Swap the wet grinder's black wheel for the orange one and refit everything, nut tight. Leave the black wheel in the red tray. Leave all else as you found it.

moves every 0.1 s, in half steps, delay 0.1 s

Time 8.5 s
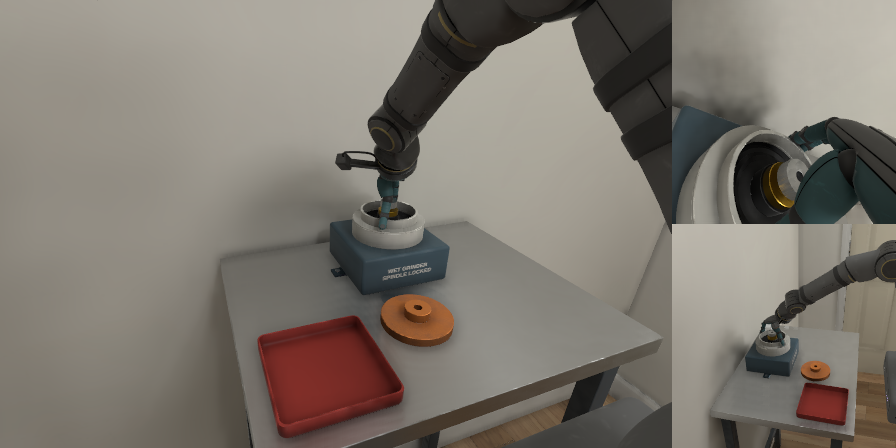C523 R525565411501600506523494597081t513473593i518596601m503594602e537482315

Ri500498500m500500499
Rt498500499i500497500
Ri500496501m500499501
Ri500495501
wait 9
Rt499500500i500498501
Rt499500500i500501500
Rt500499499m500501499
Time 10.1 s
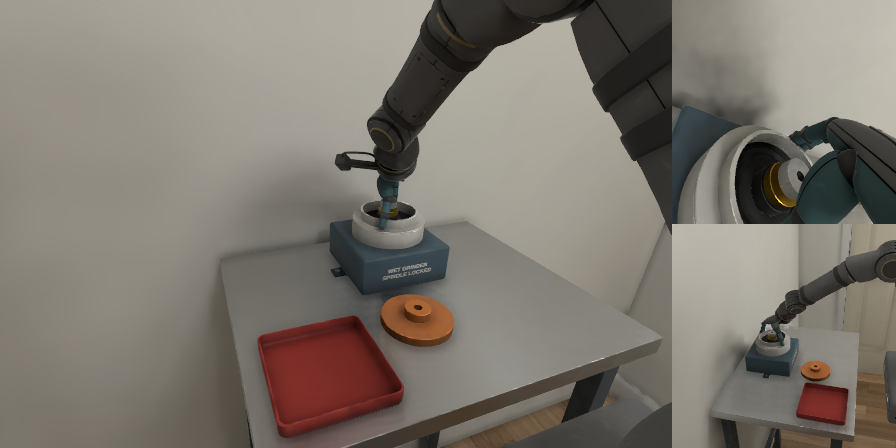C523 R525565411501600506523494597081t513479596i518596601m503595602e536482315

Rt500498499i500502499m500502499
Rt500497498i500502499m500503498
Rt501496497i500503498m500503498
Rt500492493i500509492m500509494
Rt500494493i500513488m500509494
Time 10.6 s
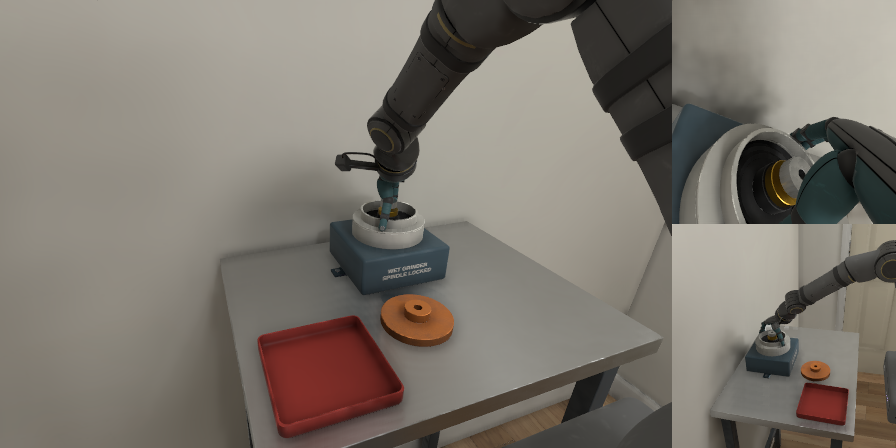C523 R525566410501600505523495597081t513474594i518600599m503598600e536482315

Rt500495493i500507492
Rt500497495i500501498
Rt501497496i500497502
Rt502497497
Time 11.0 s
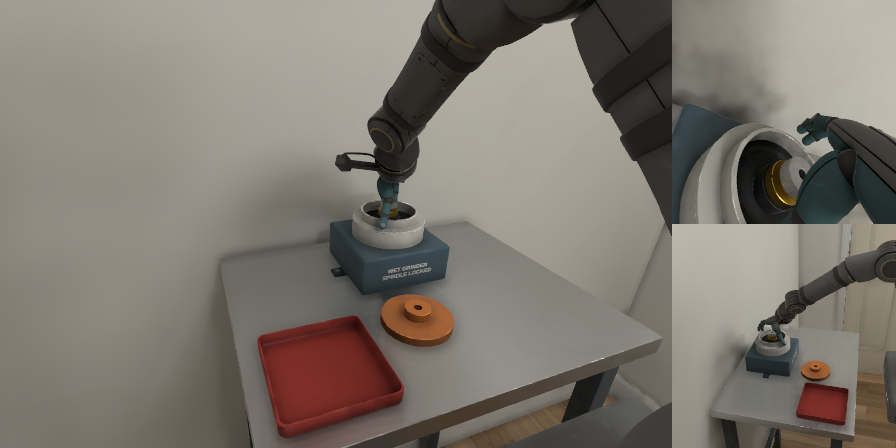C523 R525566410501600505523495597081t512469588i518608591m503606594e537482315

Rt503497497
Ri500499501
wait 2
Rt499504505i500495503m500494504
Rt499510509i500490507m500489508
Rt499512510i500489508m500488508
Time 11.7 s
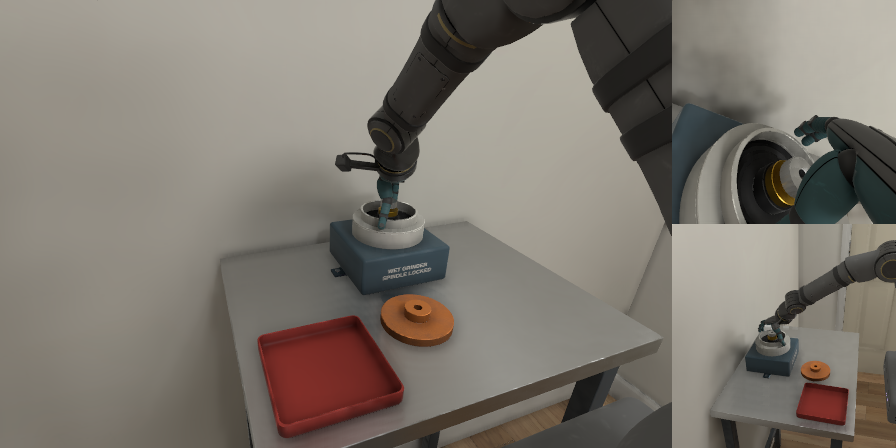C523 R525566410501600505523495597081t514469588i518605594m503606595e537482315

Rt499511508i500490507m500488507
Ri500489506m500488504
Rt500499499i500498500m500499499
Rt500502500i499495501m500499499
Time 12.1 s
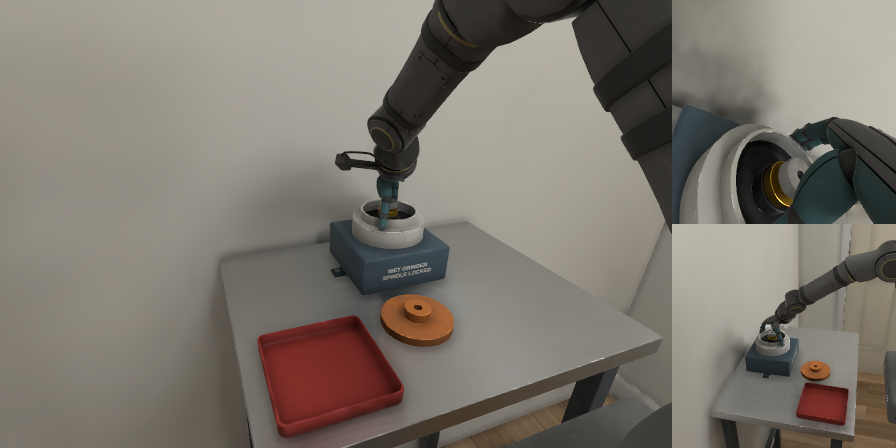C523 R525565411501600506523494597081t513477597i518596601m503594603e537482315

Rt500508503i499493501m500498499
Rt499510504i499493502
Rt499511505i500490504m500492503
Ri500489504m501491503
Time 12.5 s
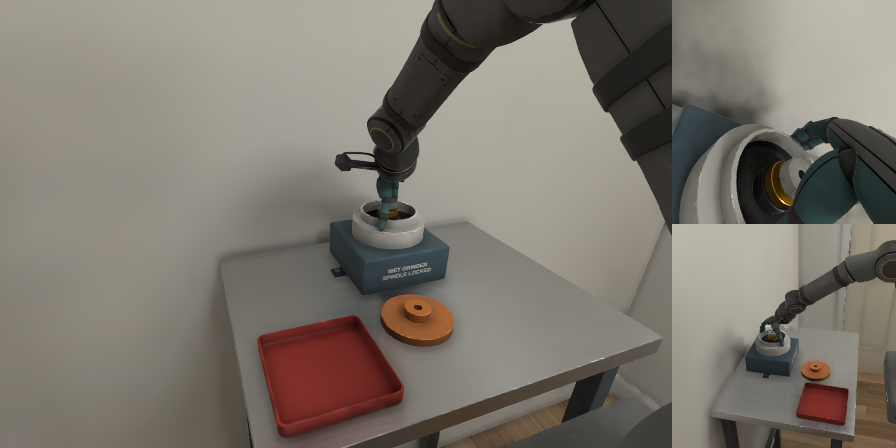C523 R525566410501600505523495597081t514480598i518594601m503594602e537482315

Ri500488504
Rt498509503i499489504
Rm500492502
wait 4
R502494502t498507502i499487504
R502482502
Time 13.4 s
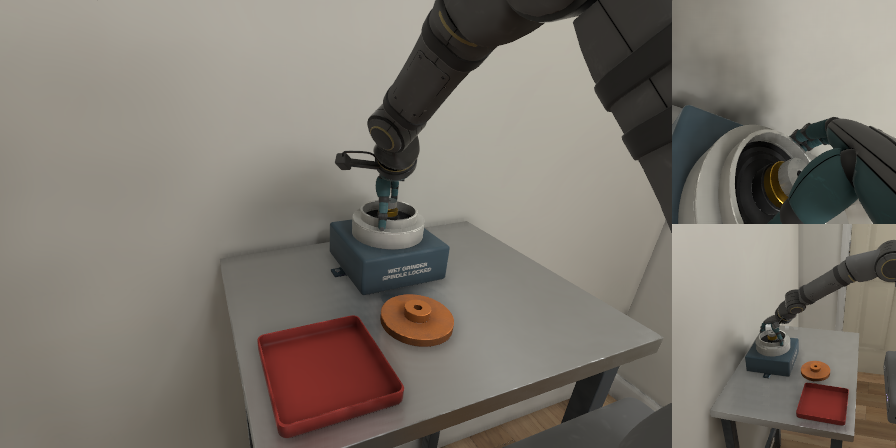C523 R525565410501600505523495597081t514482599i518594602m503593604e537482315

R502458502
R502436500
R502420500
R500412500
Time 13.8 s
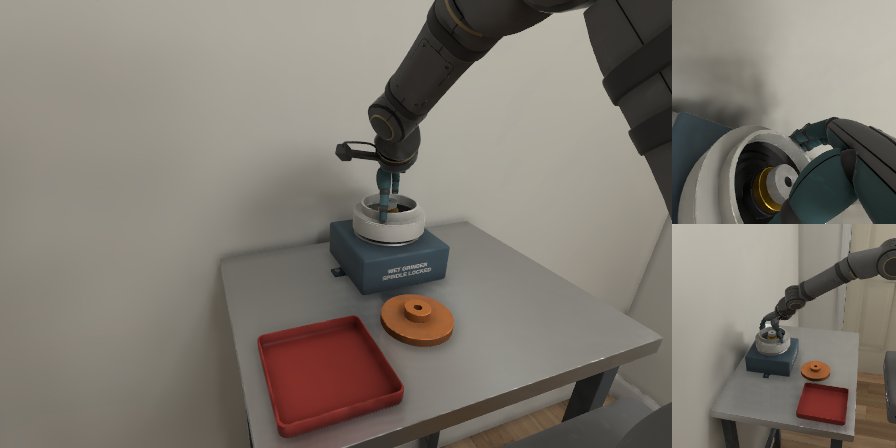C523 R525560411501600505523495597081t513482599i518593602m503593604e538480314

R500418500
R502430500
R500454500
Rt499505501m501491501
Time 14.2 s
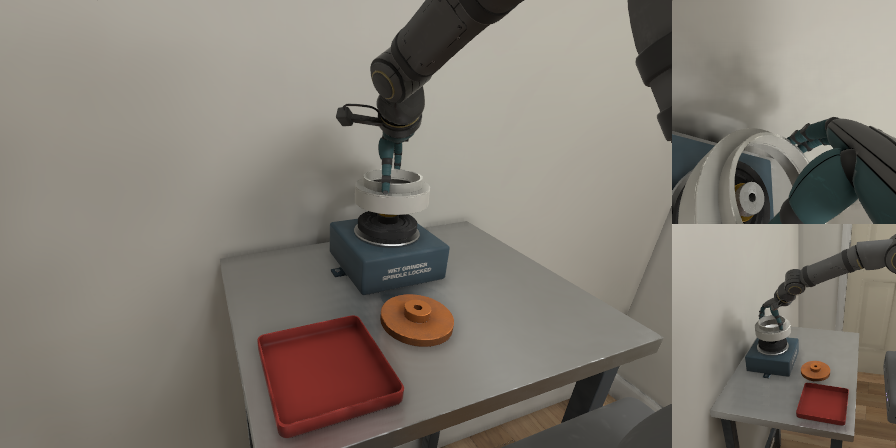C523 R525548411501600505523494597081t513482599i518593602m503593604e542477311

hold
hold
hold
R484492488500506500500
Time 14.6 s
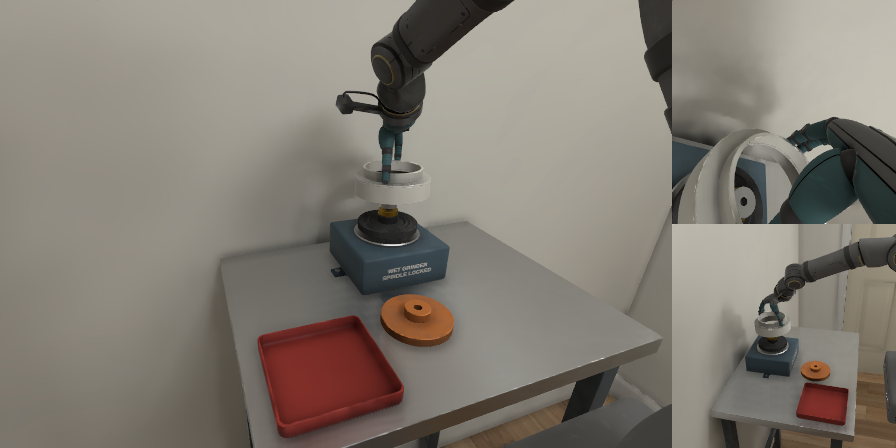C523 R525545411501600505523495597081t513482599i518592602m503593604e543476310

R462488474500514500500
R432488453500524500500
R410492439500530500500
R401504431500534500500
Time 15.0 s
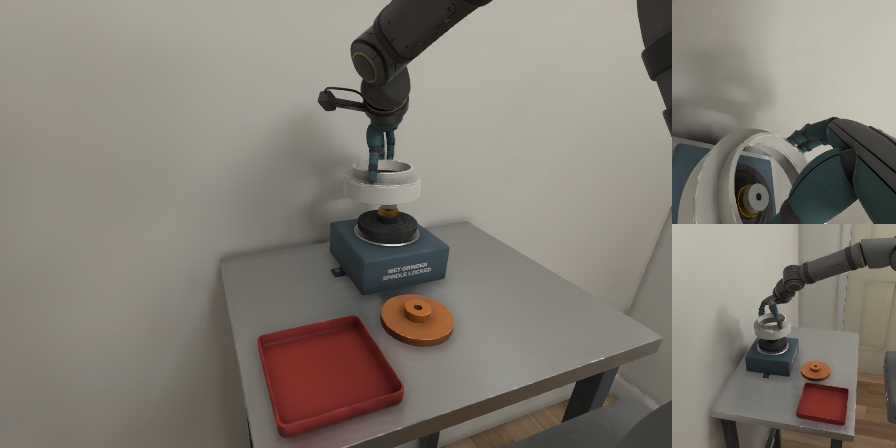C523 R518543406501600505531495595081t513482599i518592602m503593604e540476308

R397520427500536500500
R403540431500534500500
R409560435500532500500
R418574443500528500500
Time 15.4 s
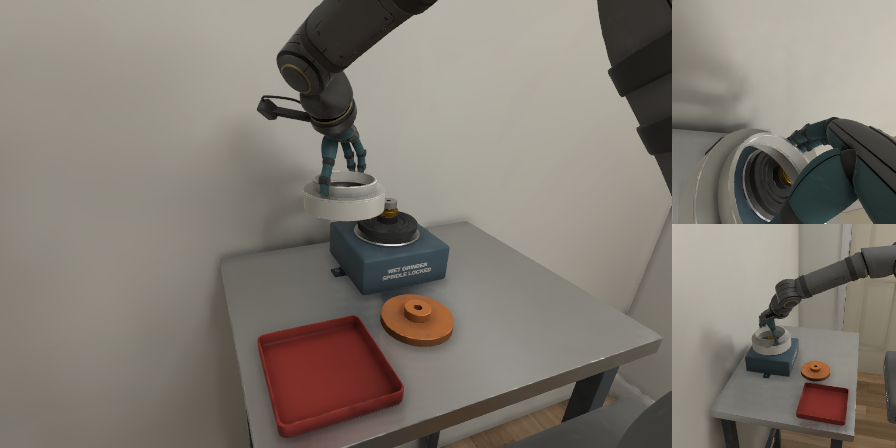C523 R502547395502600505548495587081t513482599i518592602m503592604e532478305

R428582449500526500500e432546497
R444578462500520500500t498504502m501491502
R460574472498514500500
R472582480500510500500
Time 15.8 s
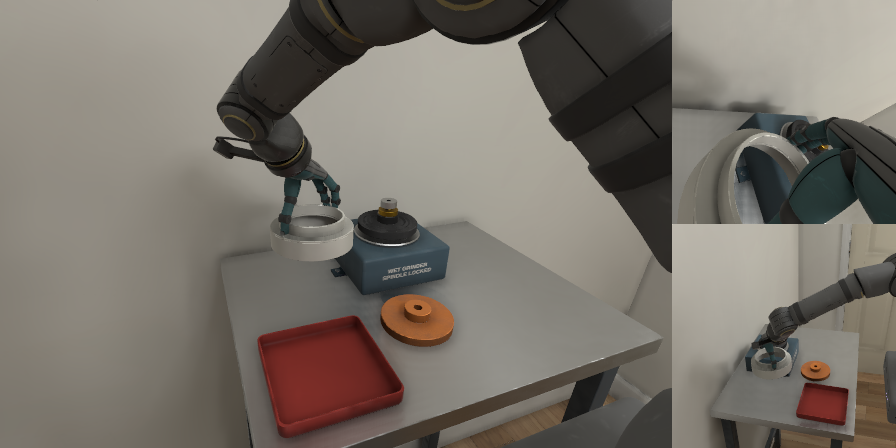C523 R491558388503600505559494581081t513482599i518592602m503592604e522485305

R478596484500508500500
R482600486500506500500
R488592490
R494568494
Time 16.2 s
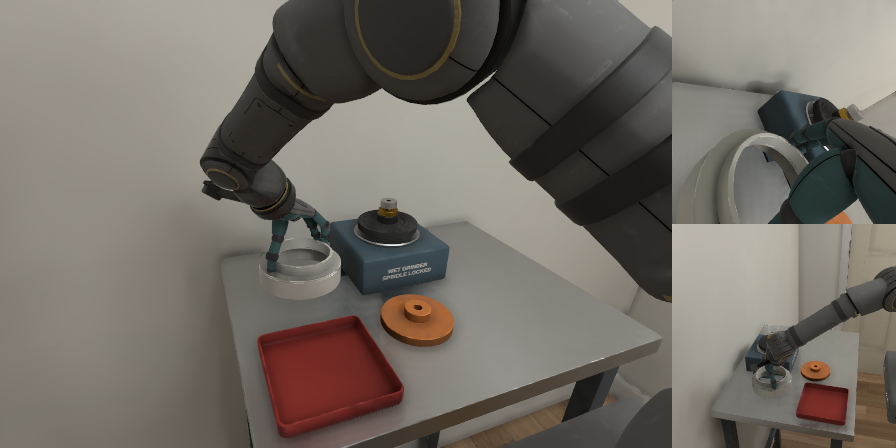C523 R486573385504600504563494577081t513480599i518591603m503592605e515492306

R498546498
R500524500
hold
hold
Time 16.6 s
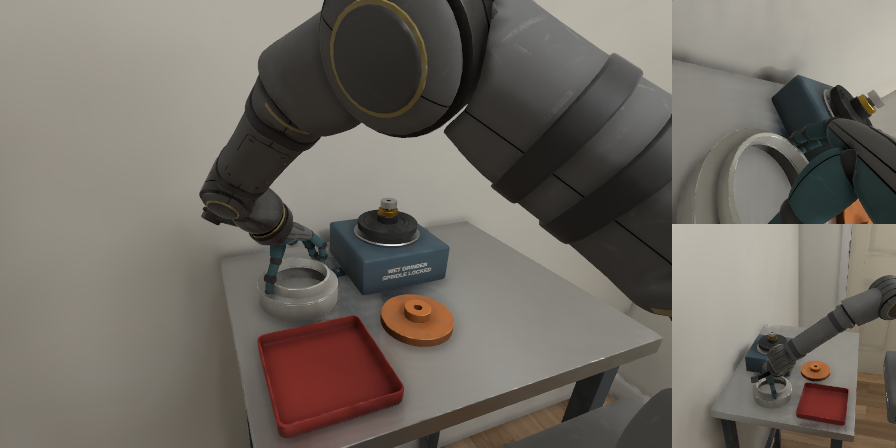C523 R485582384504600505564494577081t513480599i518592603m503592605e512497307

hold
R502502502498502502500t497505502i499493502m501494501
R502502502498504502500t499501501i500498501m500498501
R502500502t500499500i500501500m500501500
R504494502t501499499i500501499m500501499
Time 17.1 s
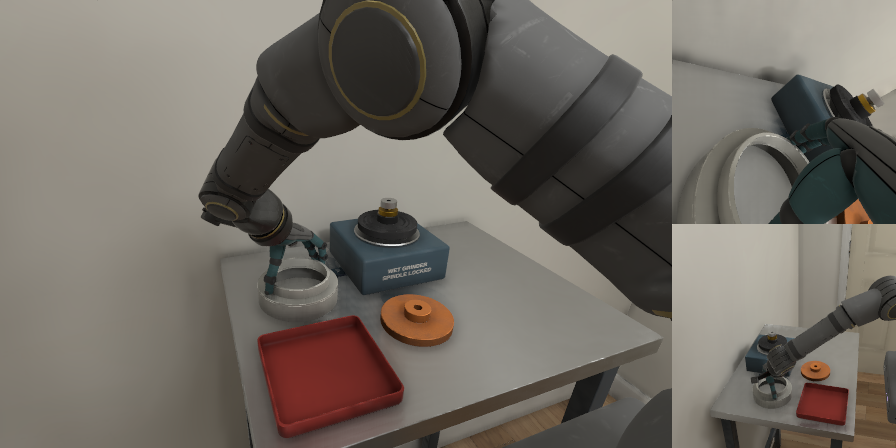C523 R485582384503600505564494576081t512480599i518592602m503592604e511497307

R504482502t499499499i500501499m500501499
R502468500500498500500t498498498i500501498m500502498
R502460500t501495496i500506496m500507495
R502460500500498500500t500496497i500508495m500509494
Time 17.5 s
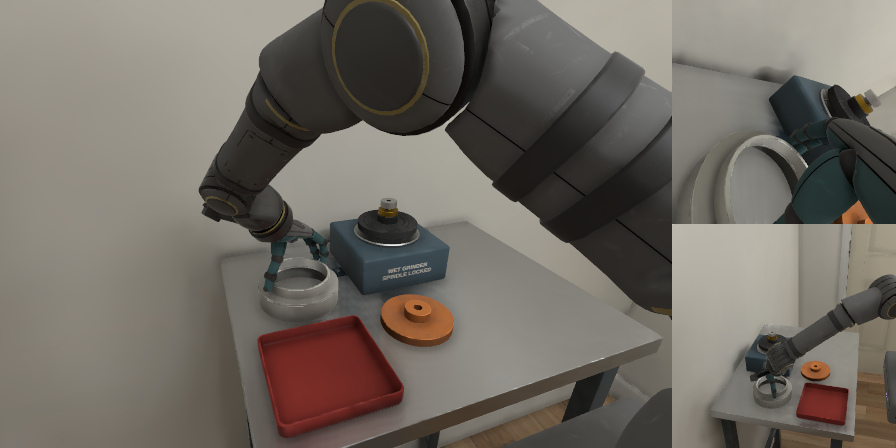C523 R485580384503600504565495576081t512478597i518594601m503594603e512496307

R502472500t501499499
R502484502
Rt500502501m500501499
hold
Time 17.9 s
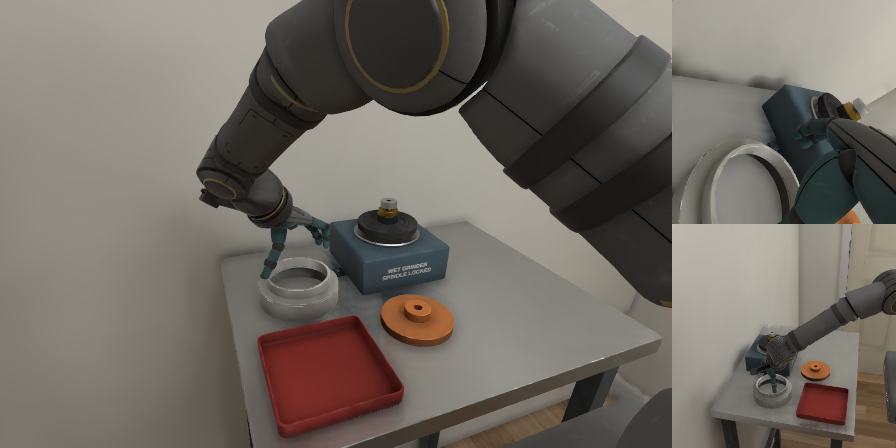C523 R485575384503600504564495577081t513475595i518602596m503603598e514493306

hold
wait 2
R522476512498508500500t500505503i499495504m500494504
R542452526498518502500t500511507i499489507m500488507
R564428543498530502500t500511506i500487507m500487507
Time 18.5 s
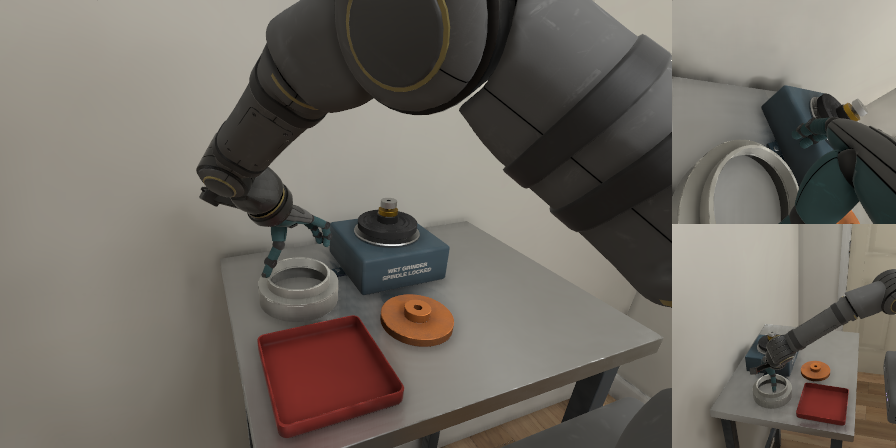C523 R486574384503600504565495576081t512477596i518601597m503602598e514493306

R578416553498536502500t500508504i500485506m500488505
R586412557498540502500t500507503i500488503m500488502
R592416561498542502500t500510503i500492502m500491501
R595432563498544502500t500510502m500495500
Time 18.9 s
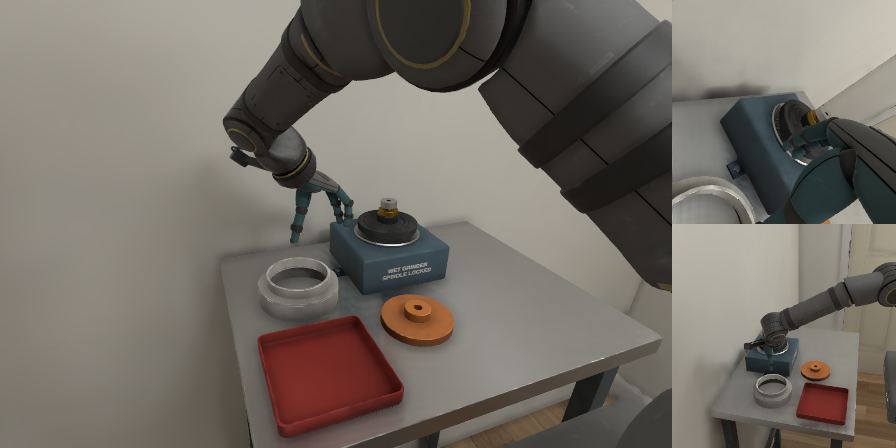C523 R497562391503600503577496563081t512488603i518585605m503586605e519490310

R599450565498546504500t500501500i500497500m500501500
R601468567498548504500t500506502i500494501m500496500
R601480567498546502500t500501500i500501500m500499500
R590488559500542502500t500508501i500498500m500497500
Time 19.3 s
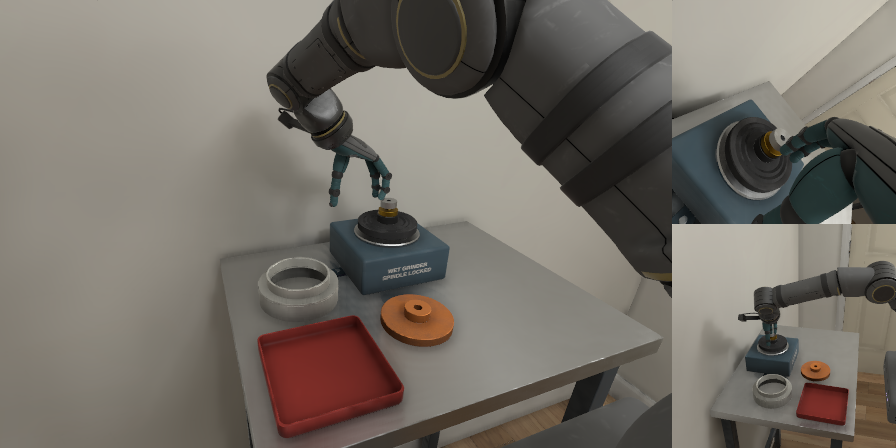C523 R510553400501600501589498545073t512495604i518580606m503582605e523493318

R572492547500534502500t501513501i500494501m500497500
R546494528t501516501i500491501m500495500
R526496514t500495499i500502500m500501500
R510498504500504500500i500507499m500503500
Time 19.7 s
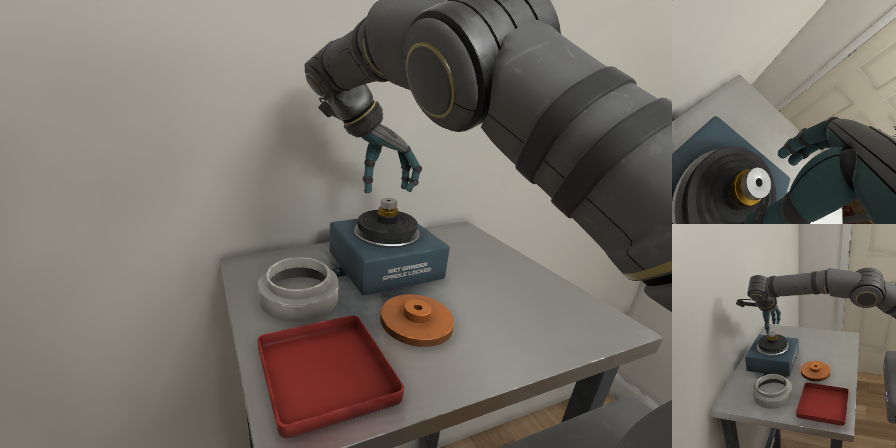C523 R524551409500600500597500524059t513505606i518575606m503578605e527499327

hold
hold
hold
R502512500t500503500i500496500m500494500
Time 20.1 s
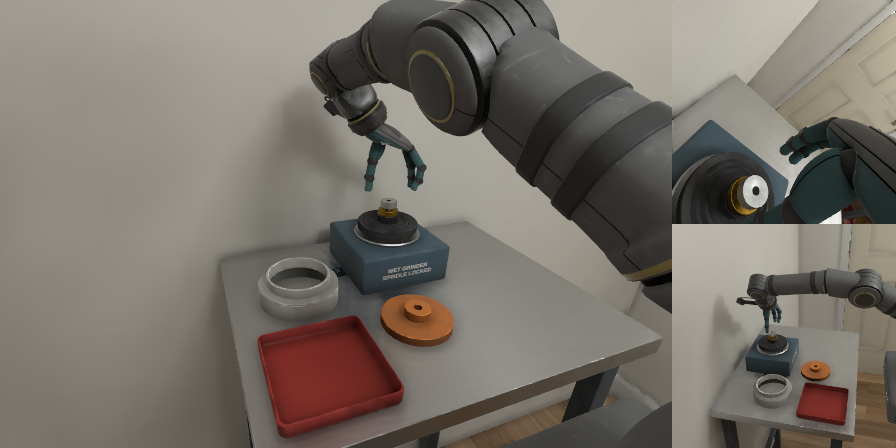C523 R526551410500600500598500521069t512499605i518580606m503580605e527500328

R500524498t500510500i500490500m500489500
R500536498t500510500i500490500m500488500
R500538498t500509500i500490500m500488500
R500534498t500509500i500490500m500488500
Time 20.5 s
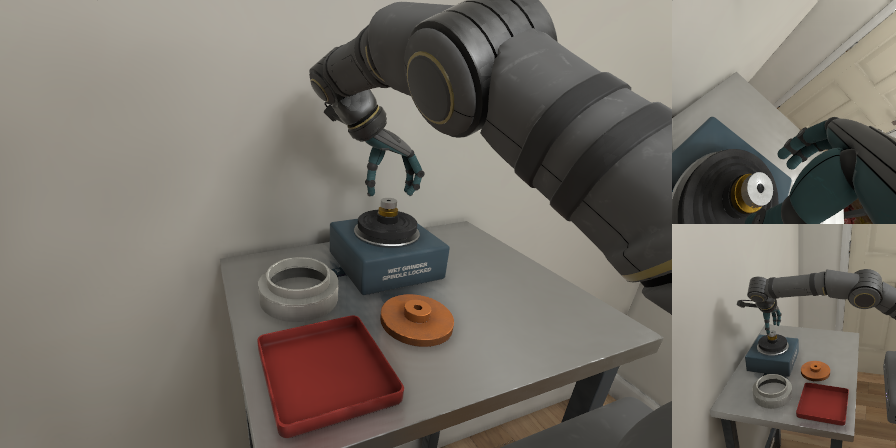C523 R526554410500600500598500521053t513506605i518572606m503571605e527500328

R500526500t500509500i500489500m500488500
R500518500t500509500m500494500
Rt500510500i500493500m500496500
Rt500503499i500495499m500497499
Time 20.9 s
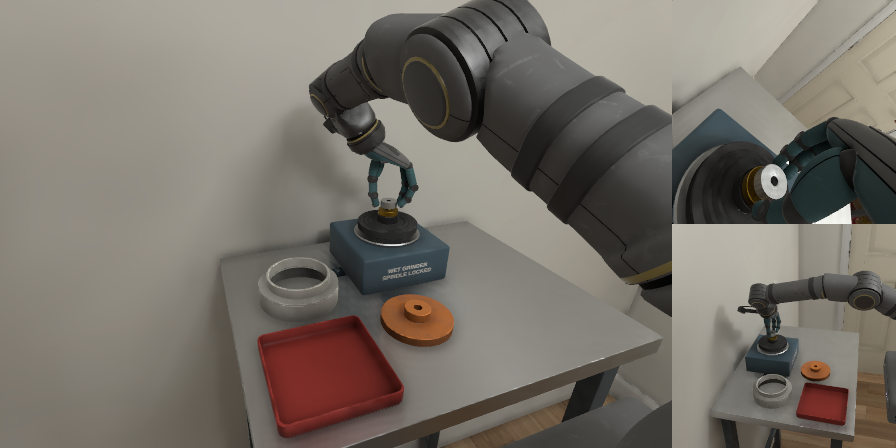C523 R526559410500600500598500521031t513516605i518560606m503558606e526501328

Rt501506498i500492498m500495499
Rt501510497i500490497m500494498
Rt501512497i499489497
Rt501512497
Rt501514497i499488497m501494499
R500498500500492500500t502525491i499480493m501490496
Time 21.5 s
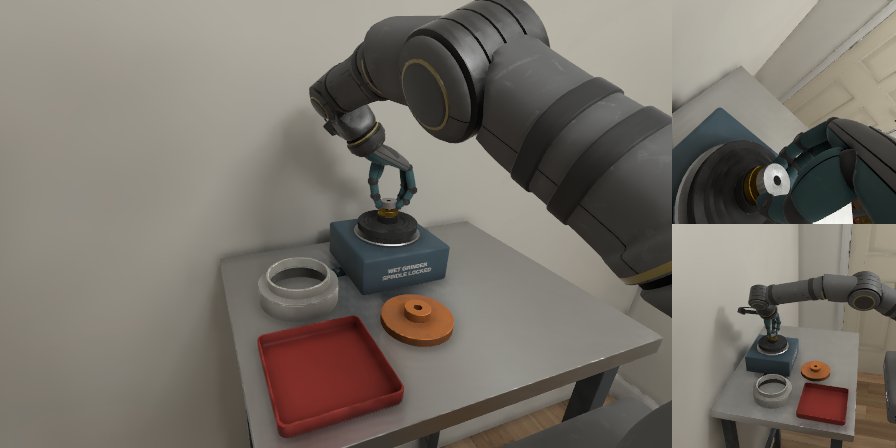C523 R526559410500600500598500521023t513520604i518557605m503554605e526502328

R500500500500480500500t505539481i499471487m501485494
R500500500500468500500t506543476i499468484m501483492
R500498500500460502500t505544475i499467484m501482492
R500498502500456502500t504543475m501483492
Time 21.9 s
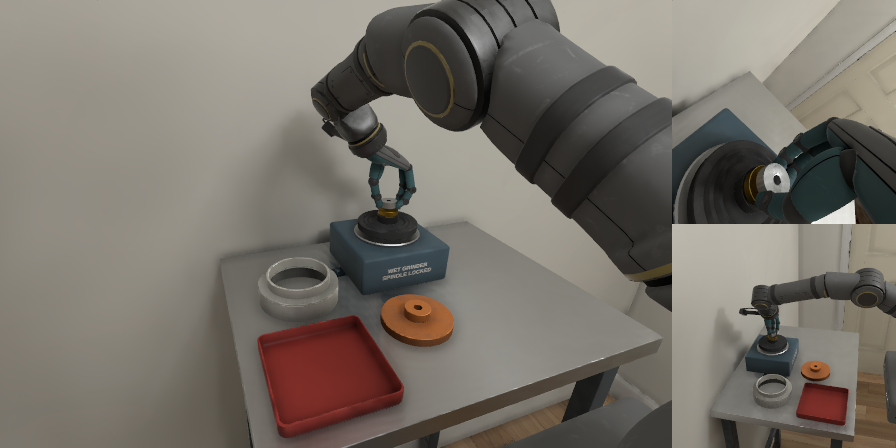C523 R526559410500600500596500529021t515521604i518556605m503553605e526499326

R500500502500454500500i499467483
R500500504500454500500
R498500504500454500500
R498498506500454500500t497543475
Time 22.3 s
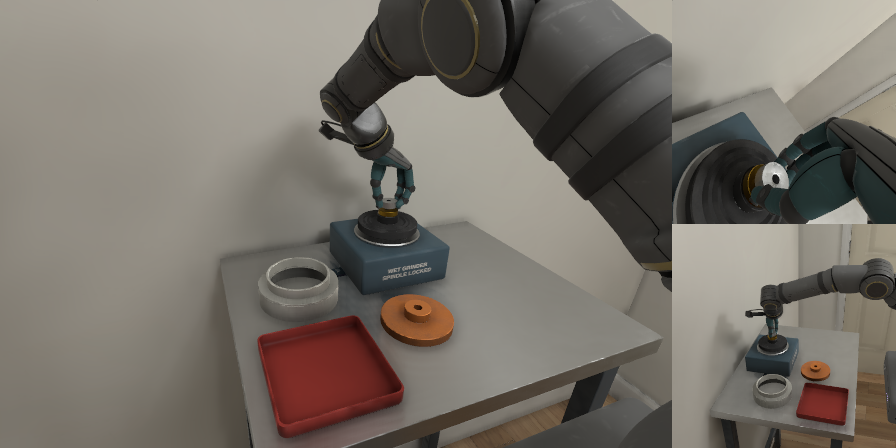C523 R526559409500600500586500551019t520522604i517556605m503551605e527492321

R496498506500454500500
R496498506500454500500
R494498508500454502500t496543475i500466482m501489494
R494498508500454502500
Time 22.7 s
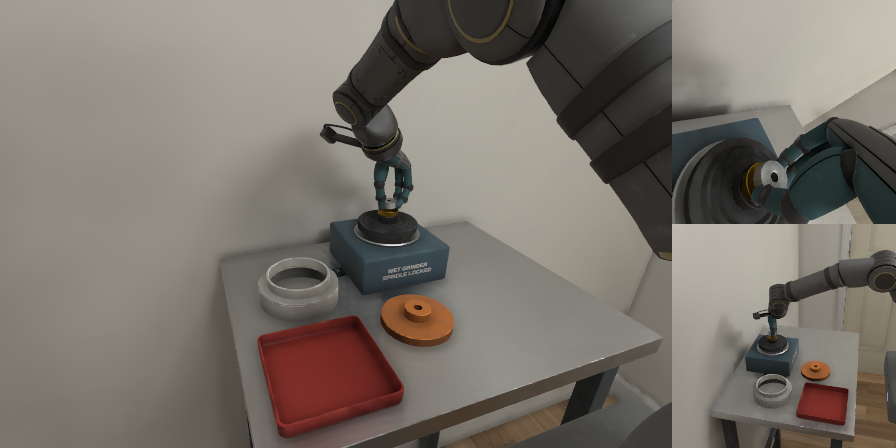C523 R527559409500600500570500572018t519522604i516556605m503548604e530487318

R494498508500454502500
R496498506500460500500
R496498504t499541477i499467483
Rt504539479i498468484m503486493
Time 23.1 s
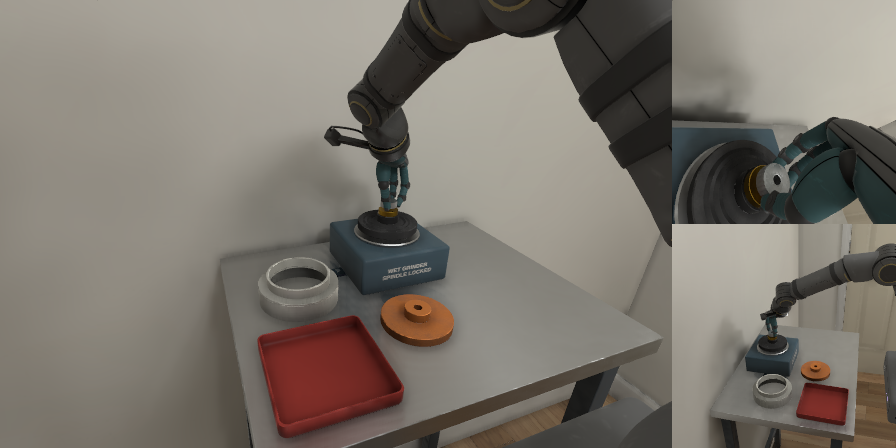C523 R526559410500600500551500586018t507523603i518556605m501551605e534483316

Rt509536482i497471486
R500498498500498502500t513532486i497475488
Rt515530488i496478489m503486493
Rt516527490i497479491m503487494
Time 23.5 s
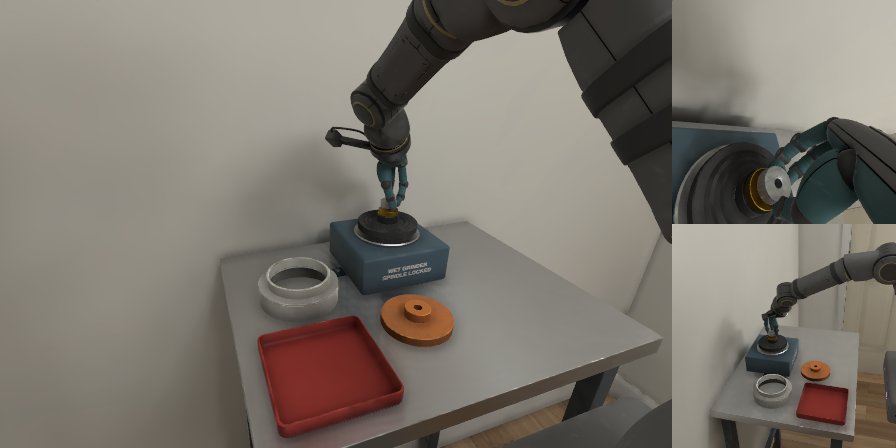C523 R526559411500600501548500588015t500525602i520553605m501552605e535483316

Rt517527490i497480491m503488494
R498500498498498500500t512521494i498484494m502491496
R498500498500486500500t502509498i501492498m500497499
R496500500500466500500t496501499i498499500m499500500
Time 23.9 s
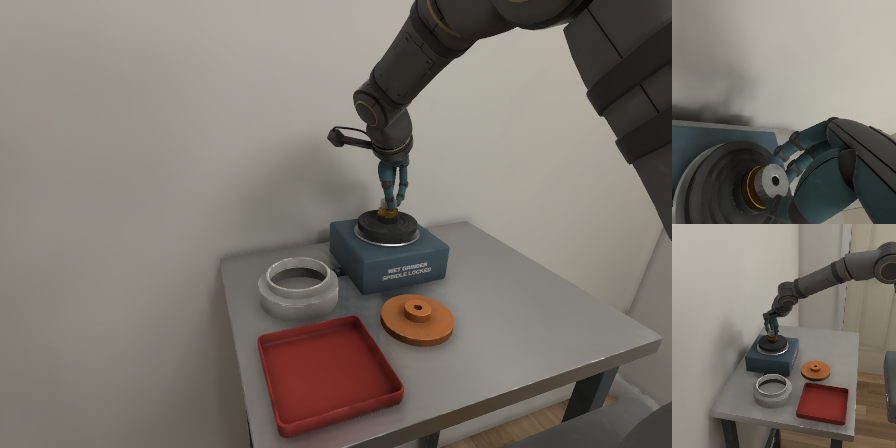C523 R526559410500600500548500588017t504523603i522554606m503551605e535482316

R496502500498430500500
R498502500498398500500t510504501i497497499m502499500
R500502498498380500500t512510500i497492498m502496499
R500500500500374500500t511516497i497488496m502493497
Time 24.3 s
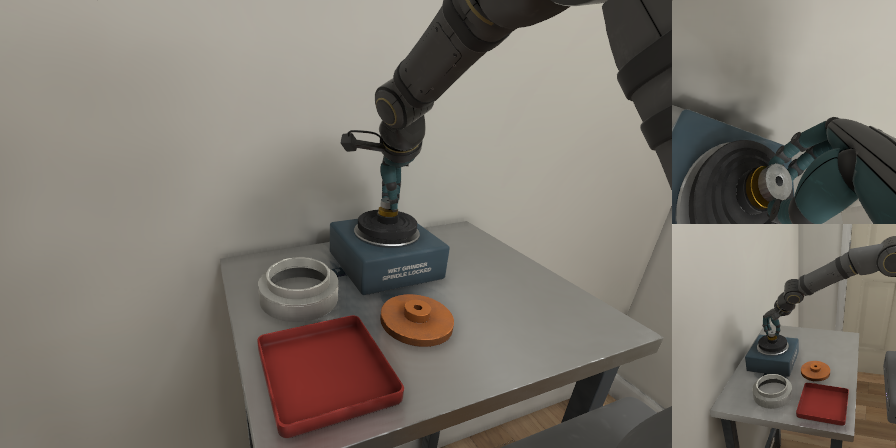C523 R526560410500600499511501599021t505522603i520556606m502554606e542480315

R496500500502372502500t506519495i498485495m501493497
R494498500502364502500t503518495i498484495
R496496498500356504500i499485496
R496494498500348506500t503518495
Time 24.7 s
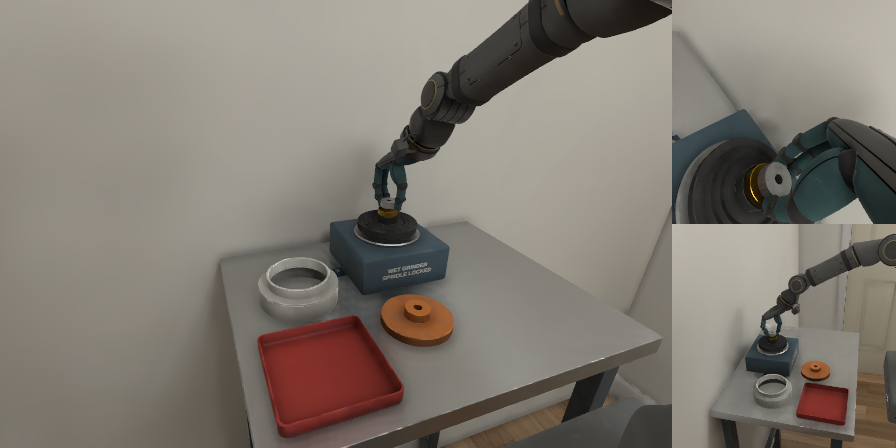C523 R526560410502600499451502587020t507522604i518557606m503553605e563481322

R498494498500346506500
R502494498502346506500
R504496496510348504500
R508498492528354508500
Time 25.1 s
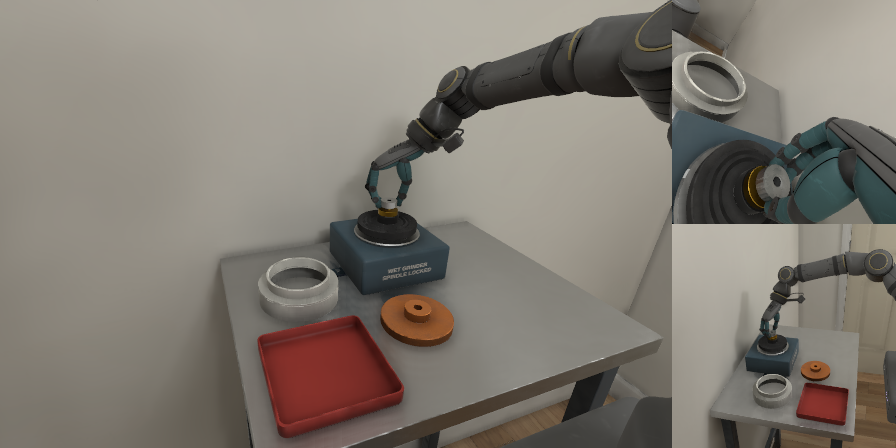C523 R525559410501600501401501512020t505522604i519555606m503552605e575498335

R510500490538374512500
R510500492530416512500t503519495i498487496m500495499
R508498494518456508500
hold
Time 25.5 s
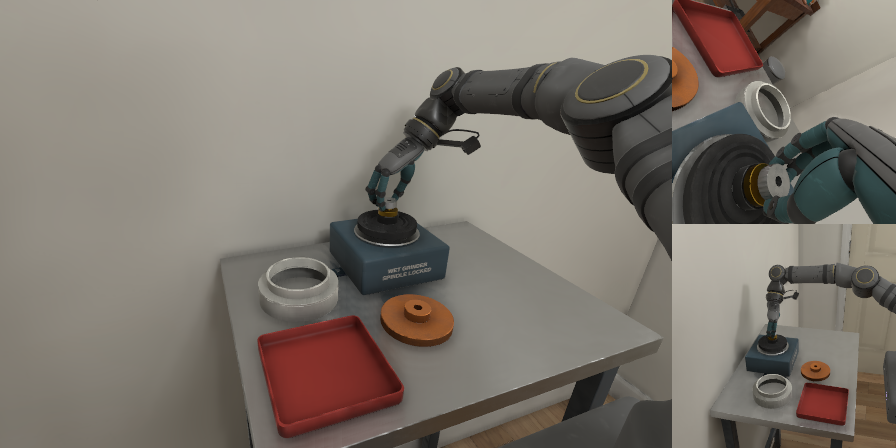C523 R525559410492599515412500453020t506522604i519556606m503553605e570511342

hold
hold
R504498500496508496500t502516496i499489497
R504498500490520494500t501507499i499495499m500498499
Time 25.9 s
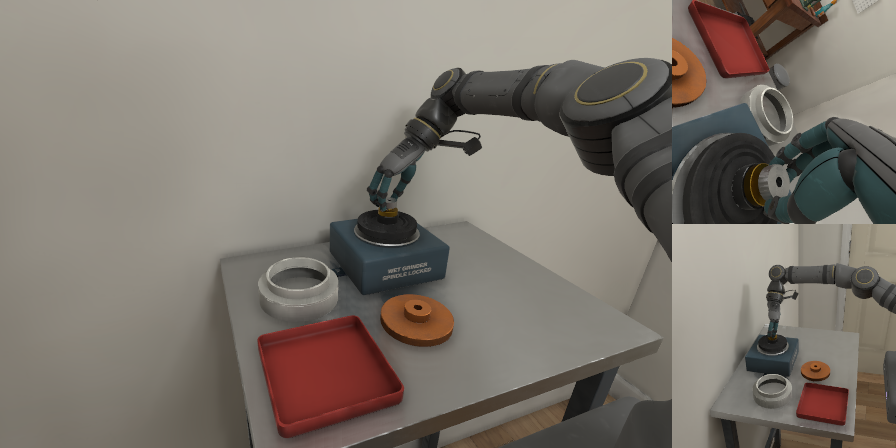C523 R525559410489598517416500446020t505522604i519556606m503553606e570512342

R502498502476552488500t500499500i500501500m500501500
R500496504464586486500t501499500m500501500
R500496506466616490500t501498500i500502500m500501500
R500498504478632496500t501498500i500502500m500502500e556408442
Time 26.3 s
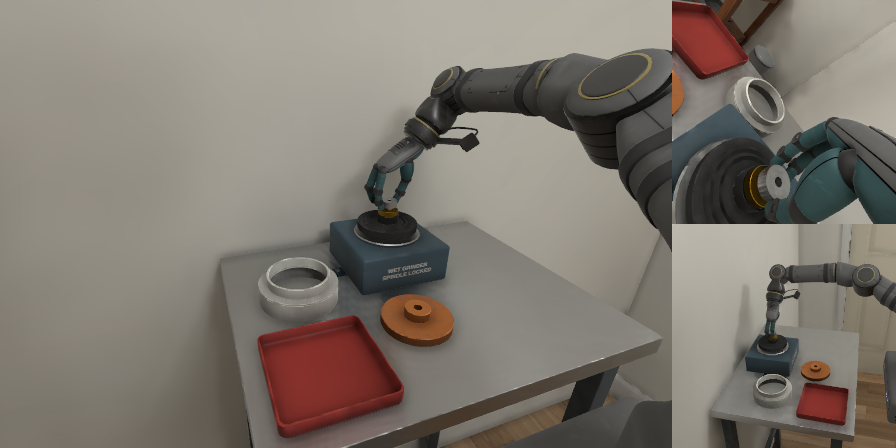C523 R525559410498600506404500474023t504521604i520558606m502556607e570510342

R500500500490640500500t501495500i500504499m500504499
R502502496496642502500t505493500i499506499m501509499
R502504496500644502500t506496500m501507499
R504504498500642502500t506499501i499502500
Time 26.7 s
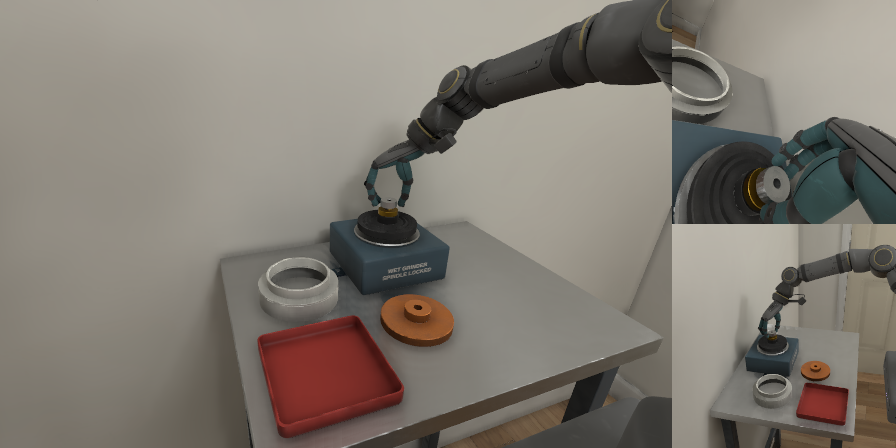C523 R525559410501600499412502548034t507515604i519562606m503561606e576494332

R502500500502636502500t504501500i499500500m500501500
R504496502504630502500
R502492504504628502500
R502488504504628500500t501500500
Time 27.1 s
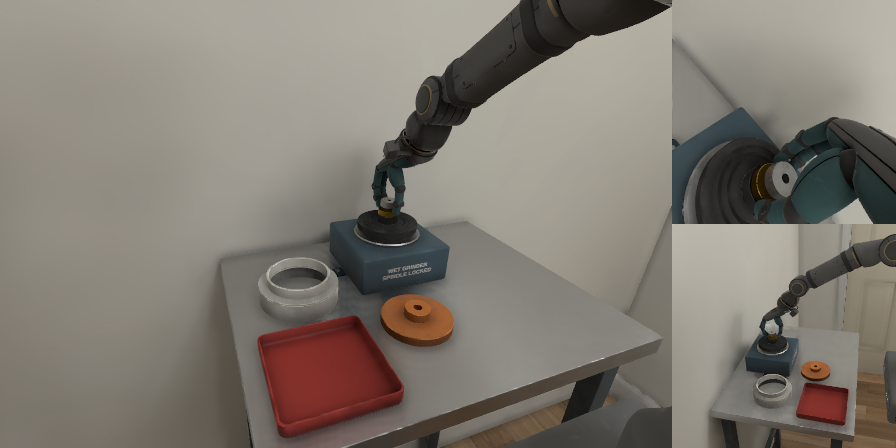C523 R525561409500600497468503595035t512516604i518564606m503564605e561480321

R500486506504632500500
R500488506506636496500
R500490506504640494500
R500492504504642494500
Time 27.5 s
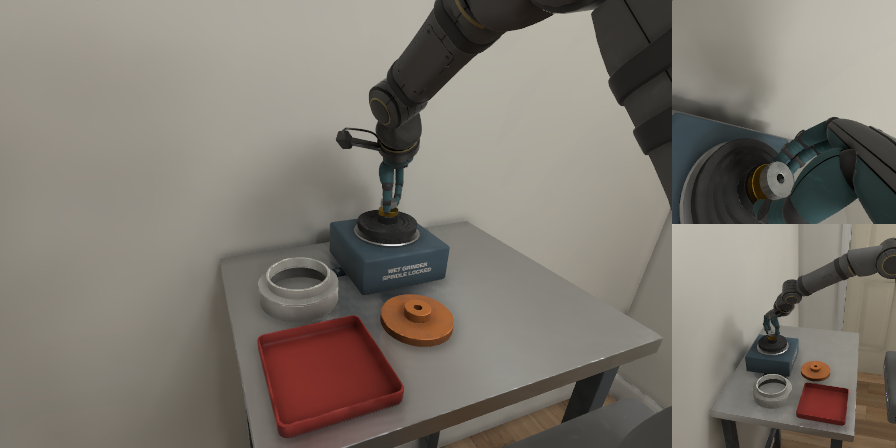C523 R526560410498600498539503592036t512516604i518564606m503564605e540481316

R498494502502642494500
R498498500502642496500
R496500496500618496500
R498502494500576498500
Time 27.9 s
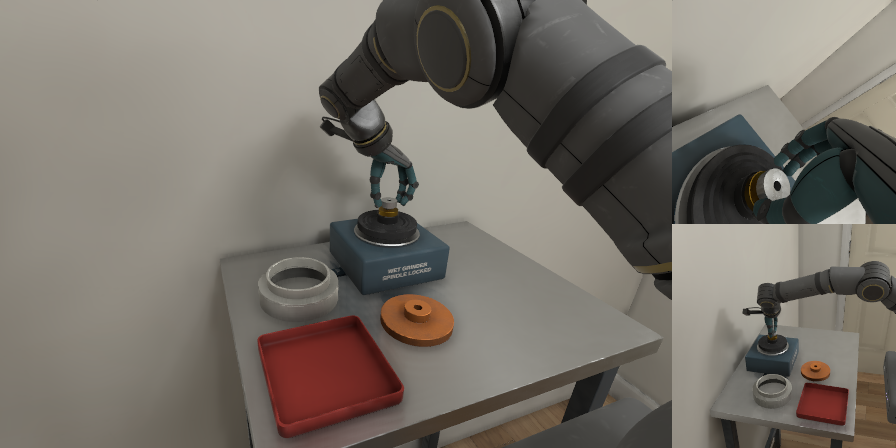C523 R526559411499600500589501546036t512515604i518564606m503564605e527494323

hold
hold
hold
hold
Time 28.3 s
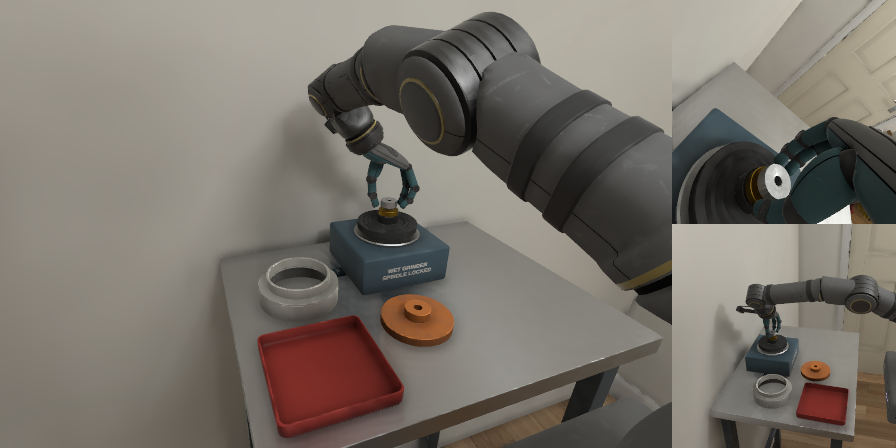C523 R525559410500600501599500514036t512516604i518564606m503564605e526505330

R502500500500498500500t500502500i500497500m500497500
R502500500500494500500t500508500i500491500m500491500
R500500500500490500500t500504500i500495500m500496500
R500500502500480500500t500506499i500496499m500498499
R502498502500446500500t501511498i499493498m500498499
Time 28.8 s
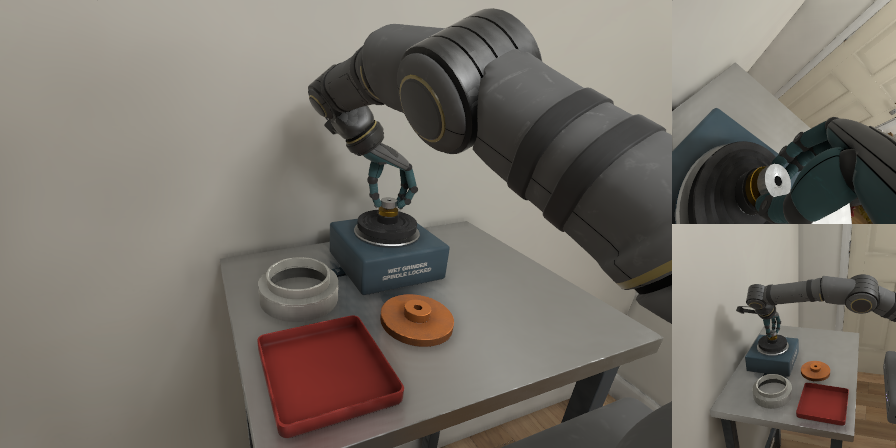C523 R526559410500600500599500516026t513520605i518558606m503558606e526504329

R502498502500408500500t501516496i499490497m501496498
R502498500500378500500
R502498498500364500500t501516496i500490498m500495499
R502500498500358500500i500491498
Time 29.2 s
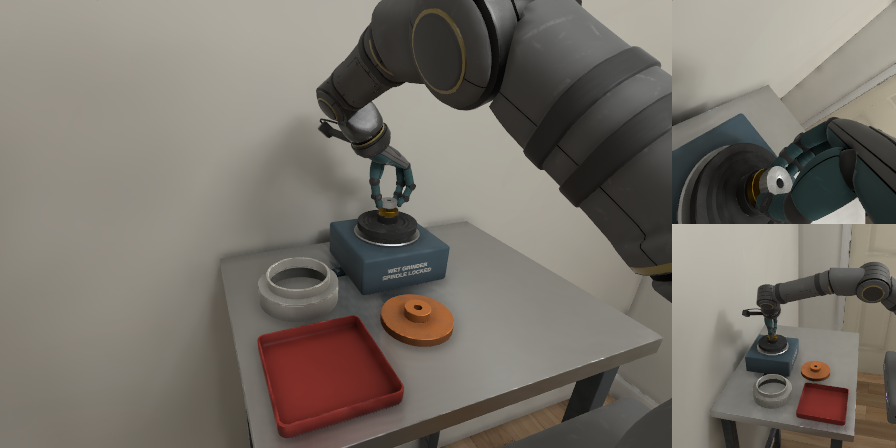C523 R525559411500600500589500546023t513521604i517556605m503557605e527492321

R502500498500358500500t500517495
R502500498500362500500
R504500498500370500500
R504500500502374500500
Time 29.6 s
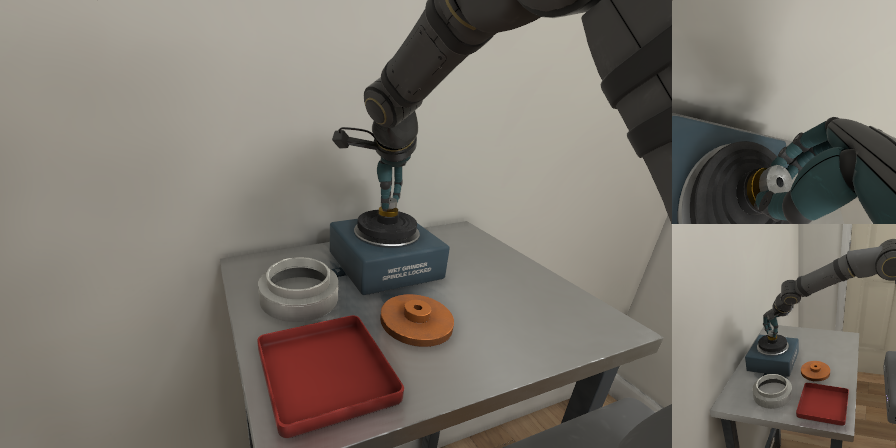C523 R525559410499600499532501595022t514521604i518556605m503556605e541480315

R504500502502376500500t499515496
R504498504502374502500
R504496504502368504500e641564565
R502494506500362506500
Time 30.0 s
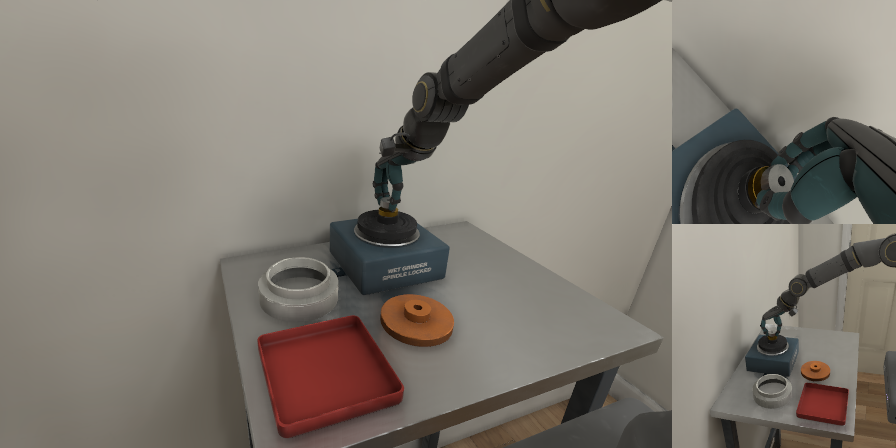C523 R525560410502600498455502589022t514523604i518557605m503557605e561480320

R504494506500360506500
R504494506502358506500
R504496506504358504500
R504498502514362506500t497516495
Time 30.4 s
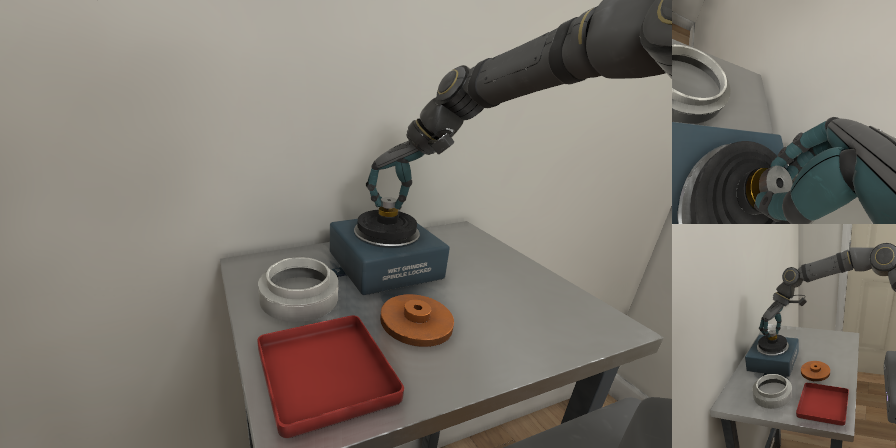C523 R525559410502600499410502543023t514521604i518556605m503556605e576495332

R506500498530366510500
R506500498536388514500
R504500498528426512500
hold
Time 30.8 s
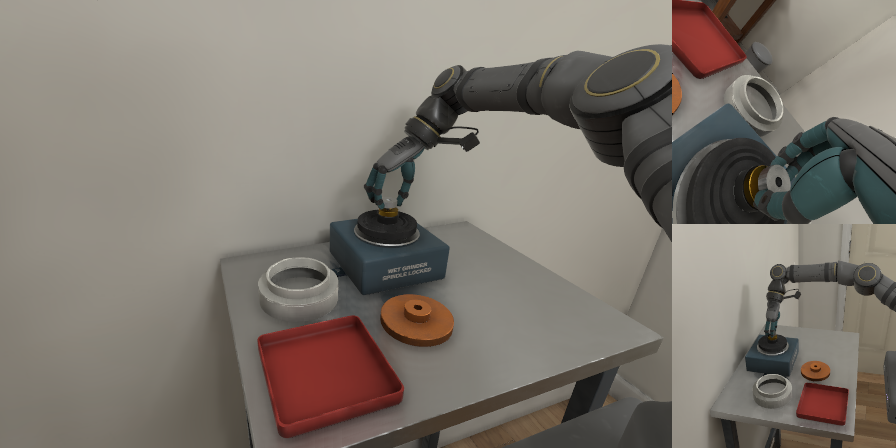C523 R526559410497600509405500469022t515521604i518557605m503556605e570510342

hold
Rt495515496m501496498
hold
Rt496512497i499492498
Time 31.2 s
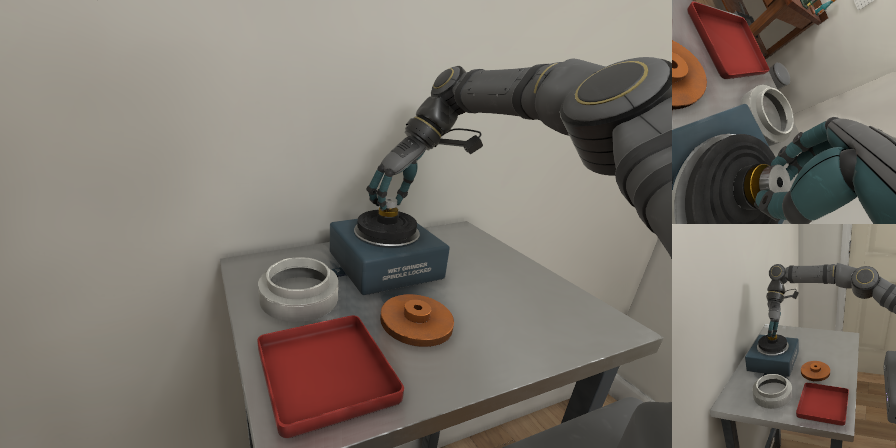C523 R526559410490598517415500447022t514522604i518557605m503557605e569512343

R498498504498506500500t499505499i500497500m500498500
R498498504492516498500t501500500i500501500m499500500
R498498506478548492500t501499500i500501500m499501500
R496500508464582488500t501499500i500502500m500502500
